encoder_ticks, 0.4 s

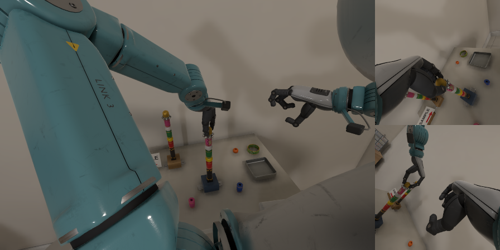R joints 70 57 -61 133 38 -39 44, 488 -77 332, 44 43 -79, 56 56 62, 30, tips 16 16 107, 16 78 108, 6 43 74. L joints 147 26 -145 113 85 -27 64, 523 131 283, -1 0 -100, -93 38 1, 16, tips 15 -30 124, 24 -62 125, 5 -61 125. Torso joints 279. Base. Camera 23 213 635, 84 -3 -55, -9 -99 -9
2845,2693,1354,3566,2481,1604,2549,30,16,16,107,16,78,108,6,43,74,3723,2345,394,3338,3015,1739,2776,16,15,-30,124,24,-62,125,5,-61,125,279,0,0,2048

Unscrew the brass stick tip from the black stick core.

2846,2694,1354,3566,2482,1604,2549,30,16,16,107,16,79,108,6,43,74,3616,2301,582,3316,2950,1303,3269,2,18,-48,118,22,-53,122,5,-52,121,278,0,0,2048
